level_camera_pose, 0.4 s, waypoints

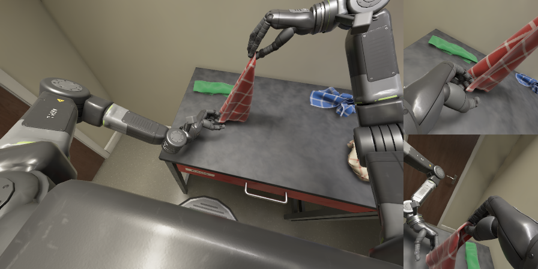R 143 244 408, -53 85 -3, -82 -50 29, 0, tips 14 38 125, 17 50 125, 4 50 127, -13 47 122, -28 49 109. L 77 500 363, 91 40 11, 12 0 -99, 30, tips 15 -24 125, 21 -69 125, 4 -69 126, -13 -69 122, -28 -72 109. Base. Head 14 58. Camera 1409, 0 86 52, 100 0 0
R536561352447585497418450529000t500500500i500500500m500500500r500500500l500500500 L519625341591540511512500401030t500500500i500500500m500500500r500500500l500500500 B500500500 E500500

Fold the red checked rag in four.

Rt504523491i502487495m501491495r500501500l500501500 L521625341591540511512500401030m500501500r500499501
